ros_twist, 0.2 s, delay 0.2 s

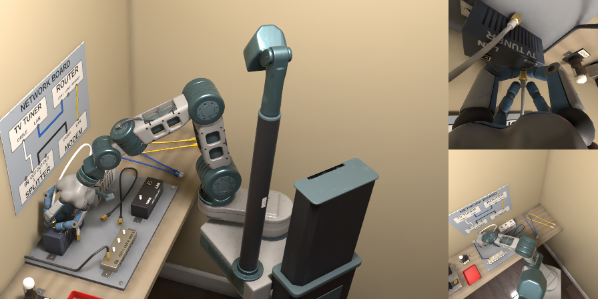R 303 576 120, 17 56 -81, -52 75 41, 26, tips 0 -22 157, 22 0 157, 0 22 157, -22 0 157. Base. Camera -910 912 1312, 64 -47 -61, -55 -83 7

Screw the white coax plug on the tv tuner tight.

twist: {linear: {x: 0.002, y: -0.005, z: -0.002}, angular: {x: -0.01, y: 0.00, z: 0.27}}
gripper: {position: 0.027}
thumb: {thumb_x: 0.000, thumb_y: 0.000, thumb_z: 0.000}
index: {index_x: 0.000, index_y: 0.000, index_z: 0.000}
middle: {middle_x: 0.000, middle_y: 0.004, middle_z: 0.005}
ring: {ring_x: 0.000, ring_y: 0.000, ring_z: 0.000}
cmd_vel: {linear: {x: 0.000, y: 0.000}, angular: {z: 0.00}}
